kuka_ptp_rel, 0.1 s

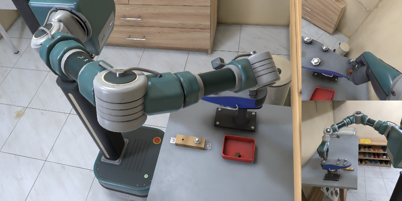R joints 106 36 -119 84 -44 46 125, 585 -61 205, 0 0 -100, 17 99 0, 6, tips 15 31 125, 16 61 126, 6 44 74, -10 41 66, -22 40 59. Torso joints 724. Base. Camera 545 -635 896, -29 55 -78, 95 28 -16

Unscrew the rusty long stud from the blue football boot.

PTP_REL {A1 -2.40, A2 -2.82, A3 2.81, A4 -5.95, A5 1.25, A6 9.08, A7 -10.62}
GRIP(0.0)
SET_thumb({thumb_x 0.5, thumb_y 2.8, thumb_z -1.1})
SET_index({index_x 0.5, index_y -2.2, index_z -1.0})
